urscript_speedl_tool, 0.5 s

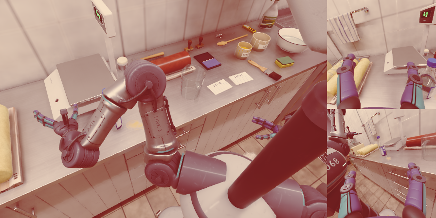R 349 560 390, -96 7 25, 26 25 93, 83, tips 0 -50 96, 8 49 97, -8 49 97. L -278 429 343, -61 7 79, 77 29 57, 83, tips 0 50 96, 8 -49 97, -8 -49 97. Camera 759, 3 77 64, 100 -4 0

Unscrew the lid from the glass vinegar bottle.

speedl(in_tool([-0.025, 0.007, 0.002, 0.00, 0.00, 0.00]), a=5) # right
rq_move(0) # right
set_thumb([0.000, 0.000, 0.000]) # right
set_index([0.000, 0.000, 0.000]) # right
set_middle([0.000, 0.000, 0.000]) # right
speedl(in_tool([-0.025, 0.008, 0.002, 0.00, 0.00, 0.00]), a=5) # left
rq_move(0) # left
set_thumb([0.000, 0.000, 0.000]) # left
set_index([0.000, 0.000, 0.000]) # left
set_middle([0.000, 0.000, 0.000]) # left
